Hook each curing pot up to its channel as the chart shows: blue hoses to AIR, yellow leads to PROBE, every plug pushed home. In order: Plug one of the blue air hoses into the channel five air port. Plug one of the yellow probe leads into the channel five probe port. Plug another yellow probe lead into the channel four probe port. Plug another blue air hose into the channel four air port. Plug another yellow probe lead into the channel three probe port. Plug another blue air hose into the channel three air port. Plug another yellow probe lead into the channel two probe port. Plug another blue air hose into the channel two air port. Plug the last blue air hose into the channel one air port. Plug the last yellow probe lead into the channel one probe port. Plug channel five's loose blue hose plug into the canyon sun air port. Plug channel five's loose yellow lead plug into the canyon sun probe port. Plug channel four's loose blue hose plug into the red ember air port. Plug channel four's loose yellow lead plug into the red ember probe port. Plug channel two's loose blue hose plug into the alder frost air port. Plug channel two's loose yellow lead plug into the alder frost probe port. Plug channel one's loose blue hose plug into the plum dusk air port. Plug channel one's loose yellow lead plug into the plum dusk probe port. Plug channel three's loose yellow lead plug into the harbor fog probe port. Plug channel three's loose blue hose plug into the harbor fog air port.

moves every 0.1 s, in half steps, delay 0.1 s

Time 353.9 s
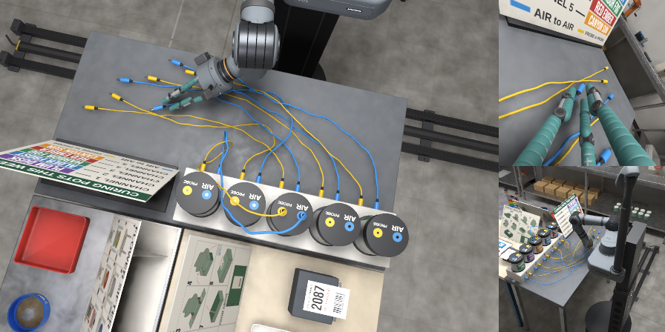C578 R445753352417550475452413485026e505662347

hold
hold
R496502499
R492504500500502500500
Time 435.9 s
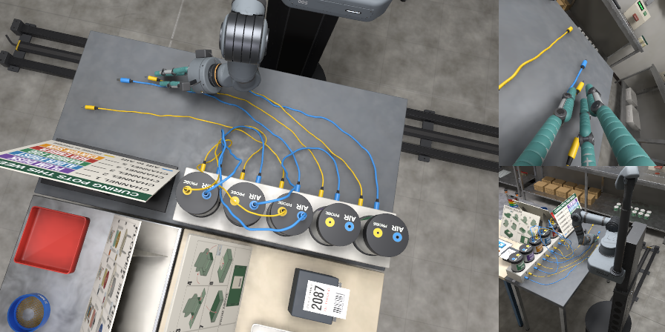C578 R438754373416550520451414512024e499659349

R496500501
R491500501
R489502503
R489502503500498500500
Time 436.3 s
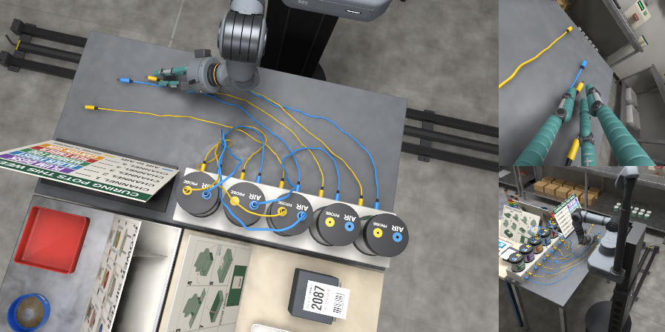C578 R437755373416550520451414512024e498659349

R489500503
R489500503
R489502503
R489502503
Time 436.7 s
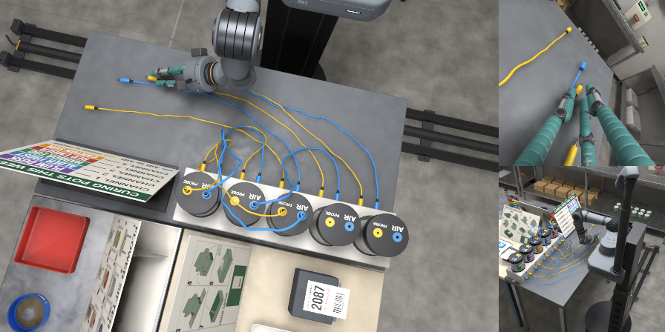C578 R434755373416550519451414511024e495659351

R489500501
R492502500
R496506501
R499508504500502500500
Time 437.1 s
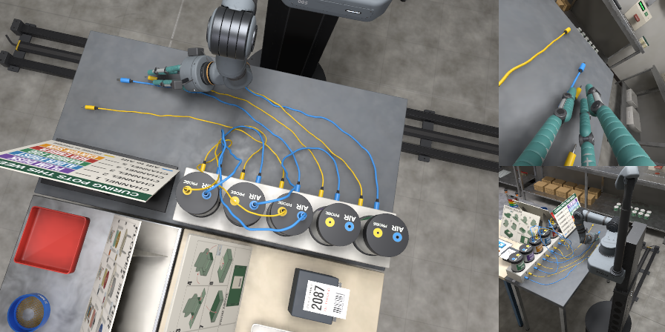C578 R432755374416550519451414511024e493660352

R499506504500504500500
R501504504500506500500
R502502507500506500500
R502500507500508500500
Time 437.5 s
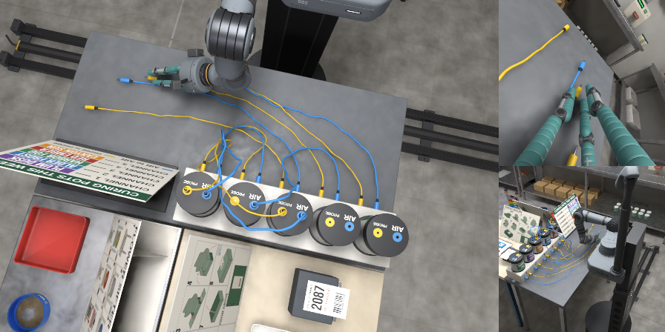C578 R432756375416550522451414513024e493661351

R501500509500508500500
R501502509500506500500
R502502507500506500500
R500500500500500500500
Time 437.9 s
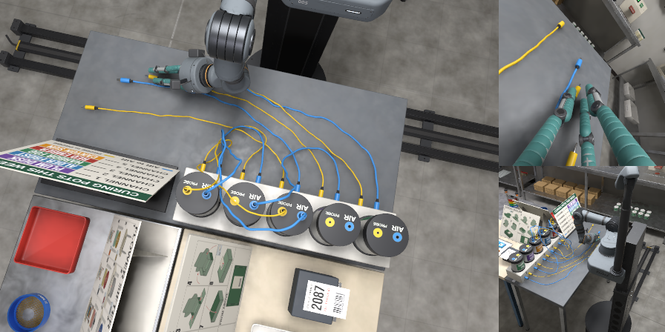C578 R433756376417550526452413516024e492661350

R500500500500500500500
R499500502500500500500
R500500500
hold
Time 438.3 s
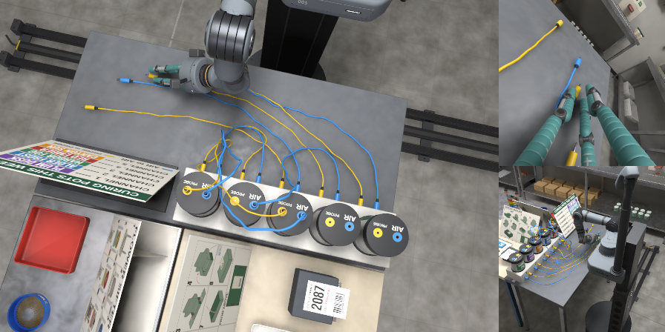C578 R432756376417550526452413516024e492661350

hold
R501502502500502500500
R501504502502502501476
R500508500
